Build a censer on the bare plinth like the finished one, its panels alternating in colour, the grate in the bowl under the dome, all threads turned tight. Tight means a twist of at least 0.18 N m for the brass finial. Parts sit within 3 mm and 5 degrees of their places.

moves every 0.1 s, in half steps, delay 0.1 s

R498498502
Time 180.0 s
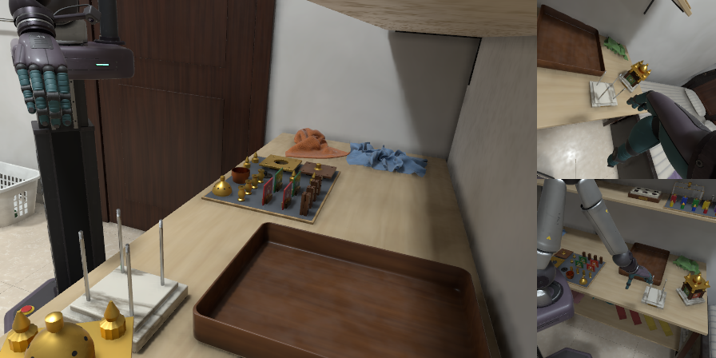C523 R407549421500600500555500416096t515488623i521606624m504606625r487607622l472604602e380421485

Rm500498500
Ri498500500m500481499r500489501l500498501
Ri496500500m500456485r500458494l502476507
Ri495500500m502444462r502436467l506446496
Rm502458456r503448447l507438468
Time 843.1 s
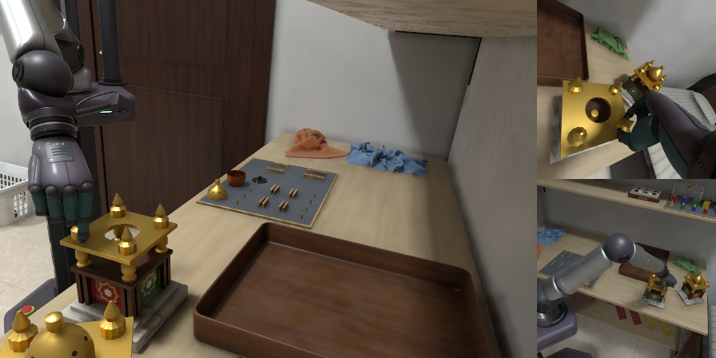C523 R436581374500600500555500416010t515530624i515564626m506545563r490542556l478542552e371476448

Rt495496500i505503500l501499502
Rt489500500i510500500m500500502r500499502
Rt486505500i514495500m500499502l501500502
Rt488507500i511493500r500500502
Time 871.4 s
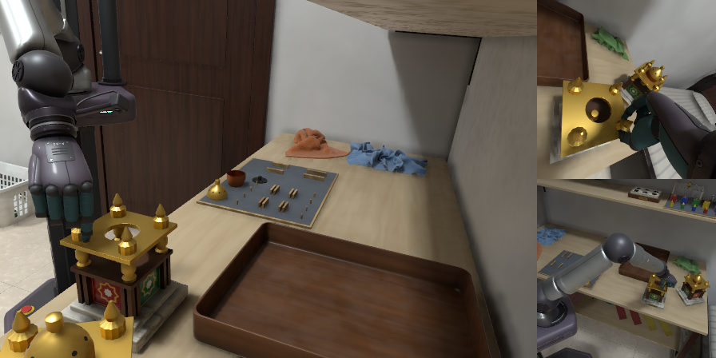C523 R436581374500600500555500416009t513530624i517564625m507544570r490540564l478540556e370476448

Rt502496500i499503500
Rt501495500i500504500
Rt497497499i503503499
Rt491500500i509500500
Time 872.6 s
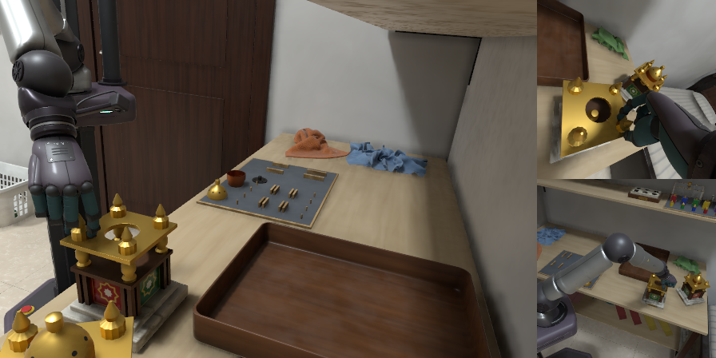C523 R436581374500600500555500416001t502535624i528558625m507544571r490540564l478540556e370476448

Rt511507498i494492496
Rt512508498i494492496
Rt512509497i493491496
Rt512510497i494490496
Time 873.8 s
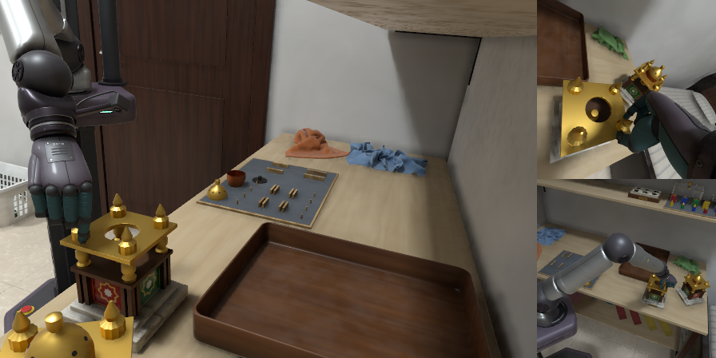C523 R436581374500600500555500416016t514525624i516568625m507544571r490540564l478540556e370476448

Rt486507500i514494500
Rt490508500i509492500
Rt498509500i502491499
Rt506511499i495489497
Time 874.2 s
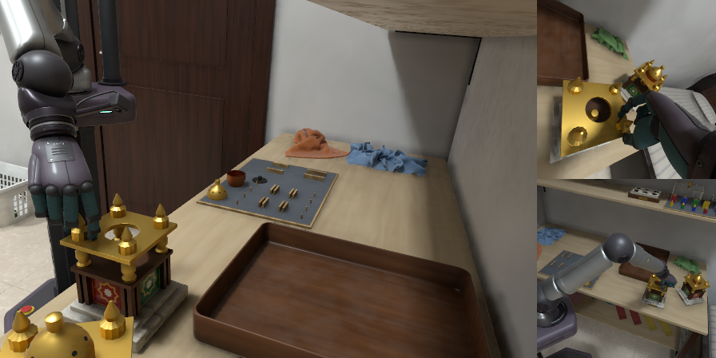C523 R436581374500600500555500416008t500530624i530563626m507544571r490540564l478540556e370476448

Rt510512498i493487496
Rt511507499i494491497
hold
Rt511507498i495491496
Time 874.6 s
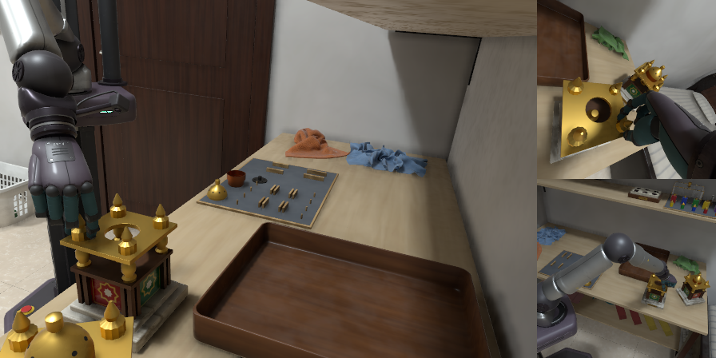C523 R436581374500600500555500416001t502535624i528559625m507544571r490540564l478540556e371476448

Rt511508498i494491496
Rt512509497i494491496
Rt512509497i494490496
Rt512511496i495489496
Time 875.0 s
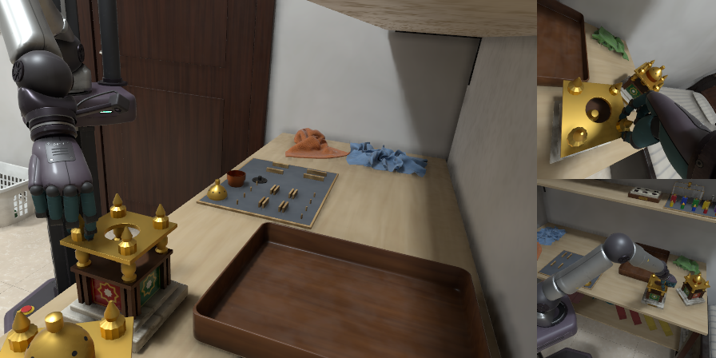C523 R436581374500600500555500416006t506532624i523561626m507544571r490540564l478540556e370476448

Rt511512496i495489496
hold
Rt503499500i497501500
Rt501496500i499504500
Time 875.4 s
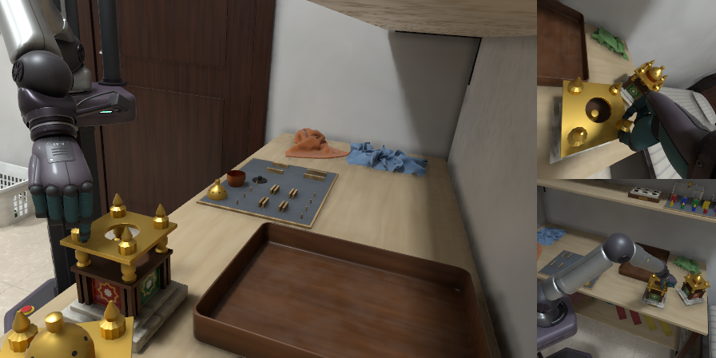C523 R436581374500600500555500416010t515529624i516564625m507544571r490540564l478540556e370476448

Rt500495500i500504500
Rt496497500i504502500
Rt490501500i510499500
Rt486505500i514495500
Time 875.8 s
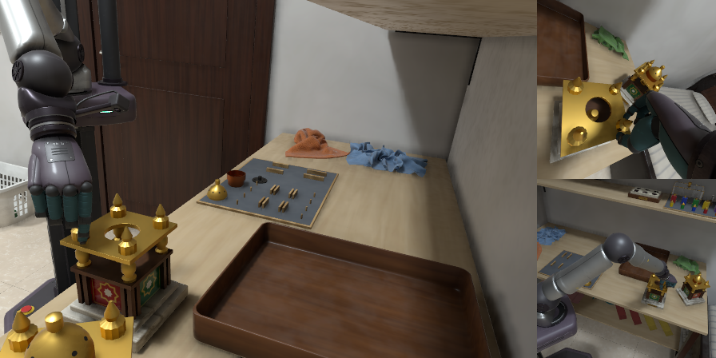C523 R436581374500600500555500416016t513525624i517568626m507544571r490540564l478540556e370476448

Rt487507500i512493500
Rt495508499i505492499
Rt504511499i498490498
Rt509513498i493488496
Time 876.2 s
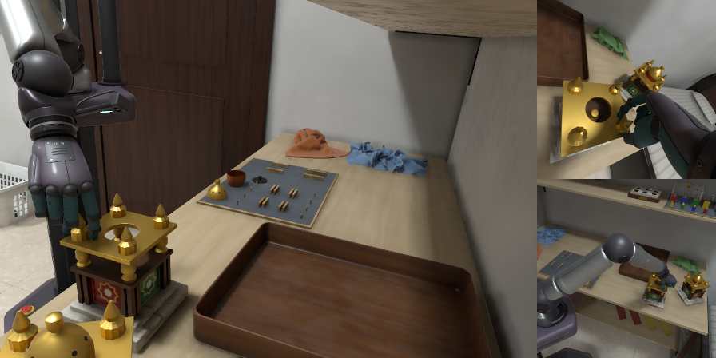C523 R436581374500600500555500416006t499531624i531561626m507544571r490540564l478540556e370476448

Rt511508499i494490497
hold
Rt510507499i495491497
Rt510507498i494491496
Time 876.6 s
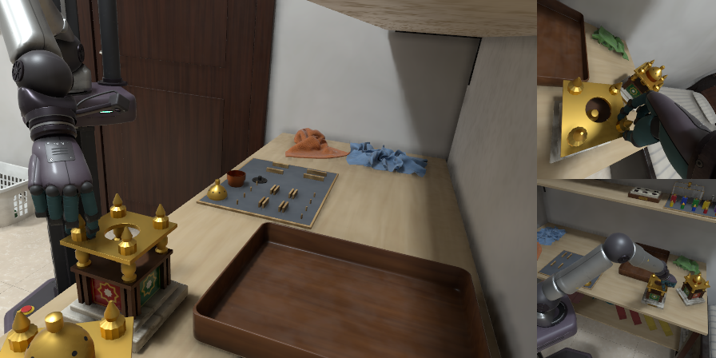C523 R436581374500600500555500416002t503535624i528559625m507544571r490540564l478540556e370476448

Rt511508498i493491496
Rt512509497i494491496
Rt512510497i494490496
Rt512511496
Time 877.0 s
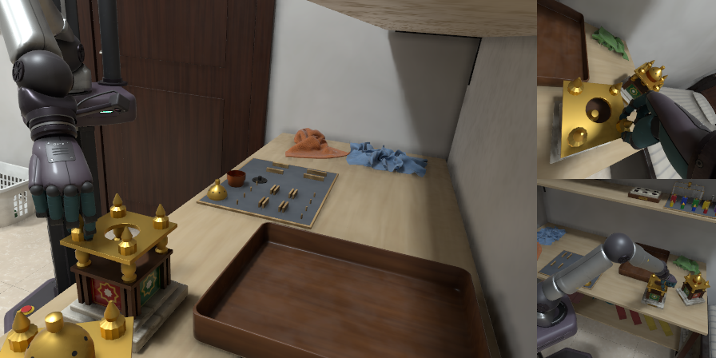C523 R436581374500600500555500416007t507531624i522562626m507544571r490540564l478540556e370476448

Ri496488496
Rt505499500i497500500
Rt502497500i498503500
Rt501495500i500505500
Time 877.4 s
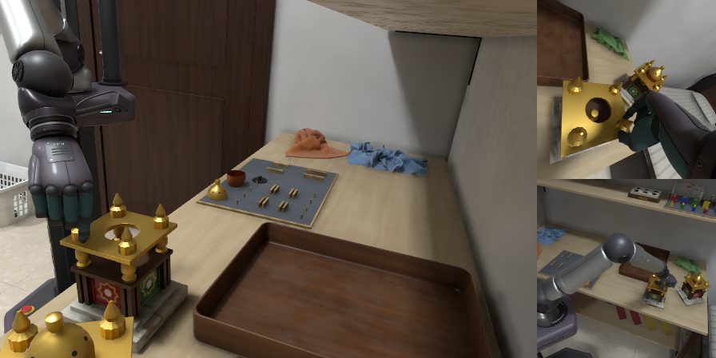C523 R436581374500600500555500416010t514529624i515564626m507544571r490540564l478540556e370476448

Rt498497499i502503499
Rt492499500i508501500
Rt487504500i513496500
Rt486507500i514493500
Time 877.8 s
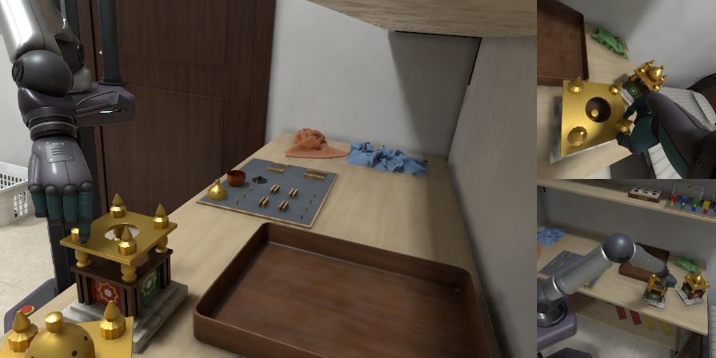C523 R436581374500600500555500416016t510525624i520568625m507544571r490540564l478540556e370476448

Rt492508500i508492500
Rt500510500i500491499
Rt507512499i494488497
Rt510512498i493487496
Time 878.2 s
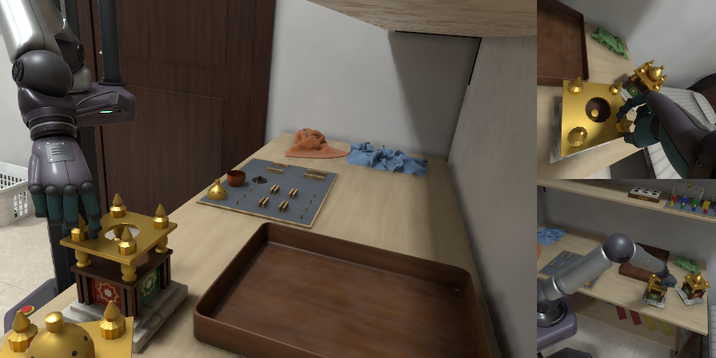C523 R436581374500600500555500416002t501535624i530559625m507544571r490540564l478540556e370476448

Rt510507499i494491497
Rt510507499
Rt511507498i494491496
Rt511508498i494491496
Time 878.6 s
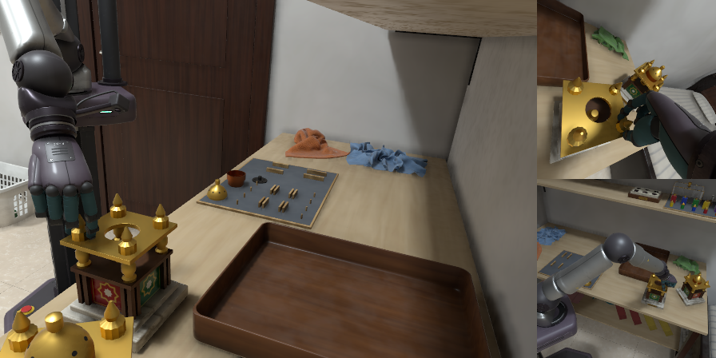C523 R436581374500600500555500416002t503534624i527559626m507544571r490540564l478540556e370476448

Rt512508497i494491496
Rt512510497i494490496
Rt512511496i494489495
Rt511512496
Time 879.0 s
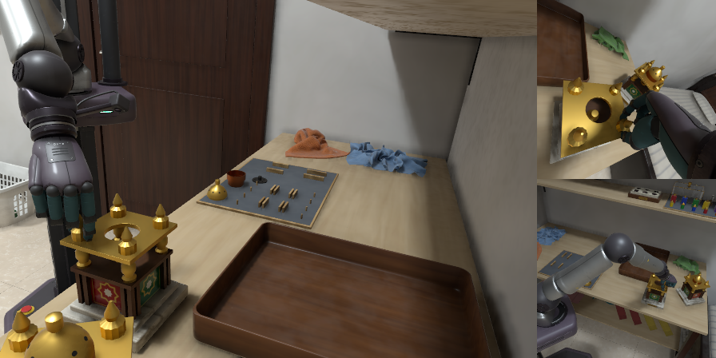C523 R436581374500600500555500416007t508531624i522562626m507544571r490540564l478540556e370476448

Ri498488496
Rt503498500i499501500
Rt501496500i499504500
Rt500496500i501504500
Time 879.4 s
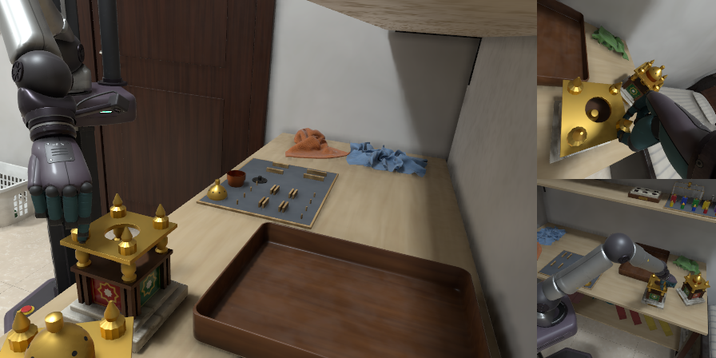C523 R436582374500600500555500416010t515529624i515564625m507544571r490540564l478540556e370476448

Rt495498500i505502500
Rt489501500i511498500
Rt486505500i514494500
Rt489508500i511493500
